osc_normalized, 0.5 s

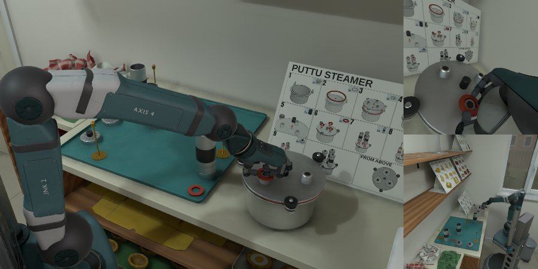R 532 -37 130, 13 24 -96, 89 -46 0, 20, tips 17 22 107, 17 70 108, 6 43 70. Base. Camera 60 -690 781, 35 75 -56, 90 -43 -2

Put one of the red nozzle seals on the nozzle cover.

[-0.003, 0.003, -0.075, 0.000, 0.000, 0.000, 0.62, 0.000, 0.000, 0.000, 0.000, 0.000, 0.000, 0.000, 0.000, 0.000, 0.000, 0.000, 0.000]
